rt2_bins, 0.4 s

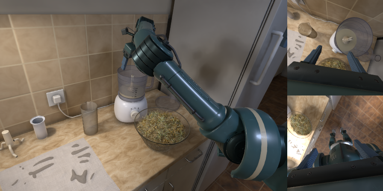R 287 14 1493, 0 0 -100, 0 -100 0, 110. L 483 580 1281, 27 27 -92, 75 -66 2, 77. Camera -306 465 1596, 86 4 -52, 10 -99 9

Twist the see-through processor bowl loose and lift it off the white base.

0 128 128 128 128 128 128 0 153 158 89 130 121 142 76
